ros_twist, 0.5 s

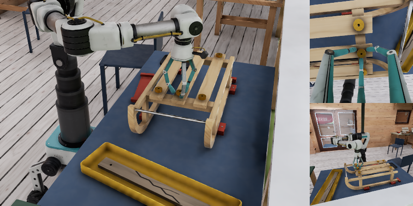R 602 -264 189, 0 0 -100, -63 -78 0, 38, tips 0 -25 200, 22 13 200, -22 12 200. Base. Camera 795 -1445 907, -20 82 -54, 97 24 1

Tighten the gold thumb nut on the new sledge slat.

twist: {linear: {x: 0.000, y: -0.001, z: 0.001}, angular: {x: 0.00, y: 0.00, z: 2.09}}
gripper: {position: 0.038}
thumb: {thumb_x: 0.000, thumb_y: 0.000, thumb_z: 0.000}
index: {index_x: 0.000, index_y: 0.000, index_z: 0.000}
middle: {middle_x: 0.000, middle_y: 0.000, middle_z: 0.000}
cmd_vel: {linear: {x: 0.000, y: 0.000}, angular: {z: 0.000}}
